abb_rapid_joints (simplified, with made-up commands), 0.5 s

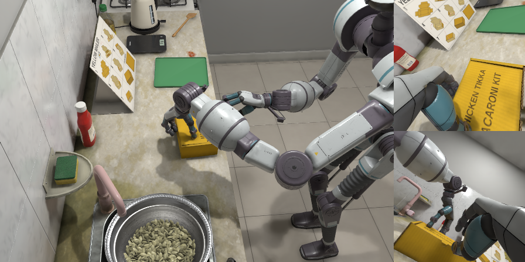R joints 15 21 -34 131 -50 -44 56, 604 -44 1008, 84 6 -54, 54 4 84, 25, tips 22 36 153, 30 81 154, 6 80 154. L joints 81 24 -60 81 63 -82 12, 783 21 973, -28 10 -95, -76 58 29, 82, tips 21 -9 154, 30 -112 155, 6 -112 155. Torso joints 515. Base. Camera 842 1146 2112, -7 -70 -71, -100 9 1
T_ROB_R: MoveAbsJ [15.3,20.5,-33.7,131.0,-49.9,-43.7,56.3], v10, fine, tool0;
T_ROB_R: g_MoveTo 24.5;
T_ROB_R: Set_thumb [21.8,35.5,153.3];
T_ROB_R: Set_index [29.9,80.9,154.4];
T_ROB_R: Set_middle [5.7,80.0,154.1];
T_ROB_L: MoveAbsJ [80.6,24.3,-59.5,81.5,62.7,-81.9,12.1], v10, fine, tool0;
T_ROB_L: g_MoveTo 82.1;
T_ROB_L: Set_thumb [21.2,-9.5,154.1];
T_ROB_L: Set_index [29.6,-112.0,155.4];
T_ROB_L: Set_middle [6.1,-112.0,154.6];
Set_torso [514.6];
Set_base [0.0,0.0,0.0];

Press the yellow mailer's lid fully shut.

T_ROB_R: MoveAbsJ [15.4,20.5,-33.7,131.1,-49.8,-43.9,56.1], v10, fine, tool0;
T_ROB_R: g_MoveTo 24.6;
T_ROB_R: Set_thumb [21.7,35.4,153.3];
T_ROB_R: Set_index [29.8,80.7,154.4];
T_ROB_R: Set_middle [5.7,79.7,154.4];
T_ROB_L: MoveAbsJ [78.4,26.3,-58.3,84.6,61.3,-77.7,12.8], v30, fine, tool0;
T_ROB_L: g_MoveTo 80.4;
T_ROB_L: Set_thumb [21.8,-8.7,153.9];
T_ROB_L: Set_index [29.4,-108.6,155.4];
T_ROB_L: Set_middle [6.0,-109.7,154.6];
